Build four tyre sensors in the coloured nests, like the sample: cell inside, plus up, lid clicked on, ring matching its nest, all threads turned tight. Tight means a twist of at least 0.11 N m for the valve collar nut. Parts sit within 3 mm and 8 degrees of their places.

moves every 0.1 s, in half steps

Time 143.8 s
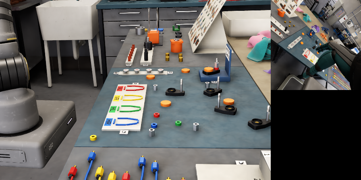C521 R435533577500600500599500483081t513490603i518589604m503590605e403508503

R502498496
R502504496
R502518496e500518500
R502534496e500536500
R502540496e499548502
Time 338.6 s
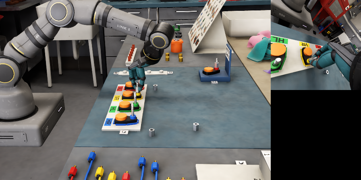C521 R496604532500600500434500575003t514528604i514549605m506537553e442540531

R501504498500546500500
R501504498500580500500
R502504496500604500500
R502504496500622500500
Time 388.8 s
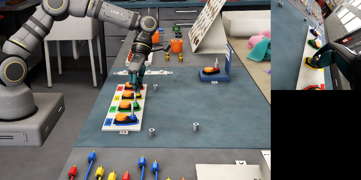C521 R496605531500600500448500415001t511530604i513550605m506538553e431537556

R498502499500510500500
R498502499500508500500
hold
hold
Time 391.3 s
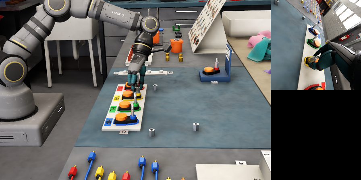C521 R496605531500600500443500418014t512521604i513558605m506537562e432538556

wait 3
R500500496
hold
hold
R501498498
hold
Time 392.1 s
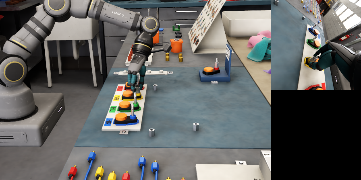C521 R496605531500600500443500418014t512521604i513558605m506537562e432538556

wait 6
R499498497
hold
hold
R500496500
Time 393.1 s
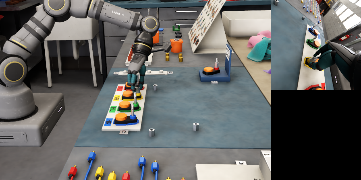C521 R496605531500600500443500418014t512521604i513558605m506537562e432538556

R500480500
R501462498
R501450498
R499448497
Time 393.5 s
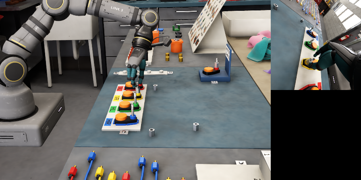C521 R496599531500600500443500418014t512521604i513558605m506537562e432537555

R501464498
R499480497
hold
hold
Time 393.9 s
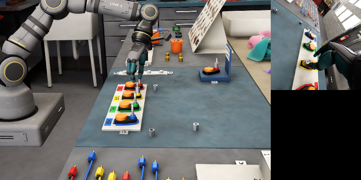C521 R496595531500600500443500418014t512521604i513558605m506537562e431536555

R500500500
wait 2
R508490488500490500500t501499500i500501500
R517482475500476500500
R535482446500448500500t500499500
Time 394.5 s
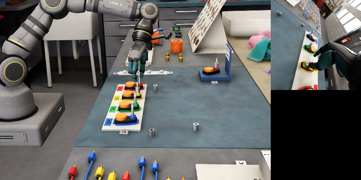C521 R497593529500600500450500413015t513520604i513558605m506537562e431536554

R552490421500420500500
R566496401500400500500
R572498393500390500500
R575498387498386499500
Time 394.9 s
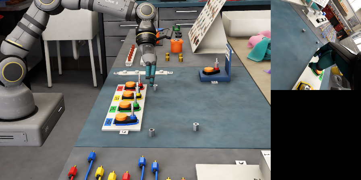C521 R509593513499600501505501400015t513520604i513559605m506537562e428531548

R577498388499382497500
R577500388501382498500
R578500387501382498500
R577498384499384497500
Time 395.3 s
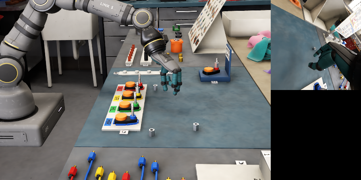C521 R522593495497600501568503427015t512520604i513559605m506537562e429529535

R577500384500386496500
R571512390501392494500
R563530402501404494500
R544544428501432494500
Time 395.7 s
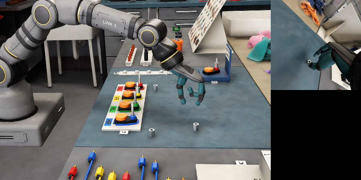C521 R534596477498600499598502479015t512520604i513559605m506537562e436537513

R523548458503462495500
R509536482
hold
R501506498501498498500
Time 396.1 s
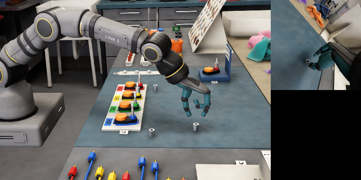C521 R535602474500600500600500490015t512520604i513559605m506537562e439544505

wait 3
R500500500
hold
hold
R499500502
hold
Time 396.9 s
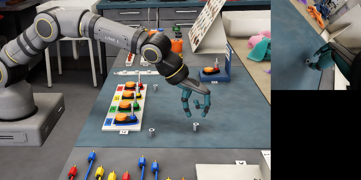C521 R535602474500600500600500491015t512520604i513559605m506537562e439544505

hold
hold
hold
R500520500500502500500
R502538501
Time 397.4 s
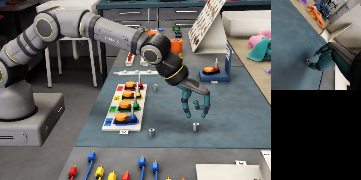C521 R535604474500600500600500490015t512520604i513559605m506537562e439544505

R502548501
R500542500
R500528500
hold
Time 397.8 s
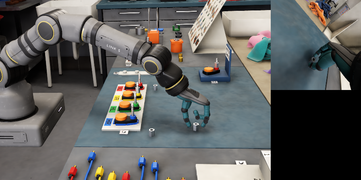C521 R536611474500600500599500490015t512520604i513559605m506537562e440545504

hold
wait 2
Rt500505500i499496500
hold
Rt500505500i500495500
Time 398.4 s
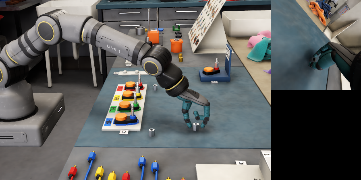C521 R536611474500600500599500490011t513523604i512556605m506537562e440545504

Rt500504500i500495500
Rt500504500i501495500
Rt500504500i501495500
Rt500504500i501494500
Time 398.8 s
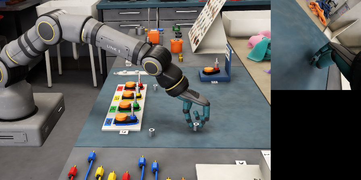C521 R536611474500600500599500490005t513527605i513551606m506537562e440545504

Rt500503499i500496499
Rt501509497i501490496m500500498
Rt502515494i503485493m500500497
R498488499t502516494
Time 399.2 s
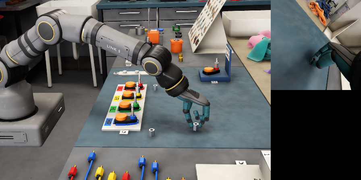C521 R536611474500600500599500490003t513528604i513549605m506537560e440545504

R498464499t502517494i503485494m500500497
R493430505500490500500
R481396515500472500500m500500497
R462392533500444500500
